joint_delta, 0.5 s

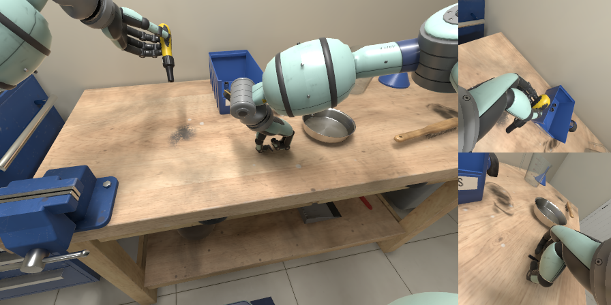R joints 105 29 -119 103 -102 98 -29, 532 -214 879, 1 0 -100, 19 -98 0, 8, tips 18 31 106, 18 64 108, 6 43 74, -10 40 66. L joints 85 29 -60 88 65 -72 128, 689 37 1138, 29 -87 -40, -67 -48 56, 19, tips 17 -36 125, 23 -72 126, 4 -69 128, -12 -65 122. Torso joints 349. Camera 129 -15 1296, 70 -14 -70, -19 -98 0

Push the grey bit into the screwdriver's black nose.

R496499498499497498502492t500505500i501491500m500500500r500500499 L500500500500500500500485t501472489i499515496m500511496r500500500
